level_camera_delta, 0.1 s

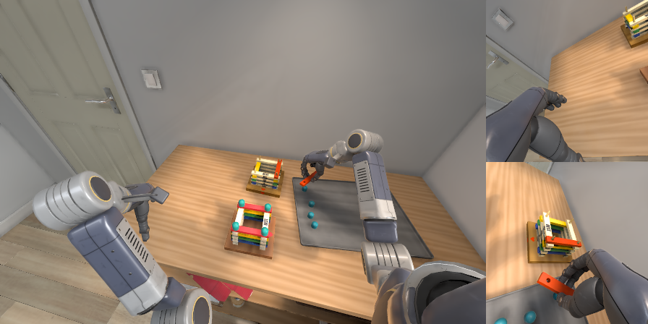R 254 494 508, 1 100 -1, -60 1 80, 13, tips 15 32 124, 23 60 126, 6 61 125, -10 43 56, -22 42 51. L -243 423 289, 0 100 0, 13 0 -99, 96, tips 15 12 123, 21 -106 124, 4 -106 125, -13 -107 122, -28 -104 102. Base. Camera 626, 0 64 77, 100 0 0

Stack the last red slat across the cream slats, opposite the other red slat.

R454490525501483500487t502519493i498490497m500492497r500500500l501500500 L500500500 B500500500
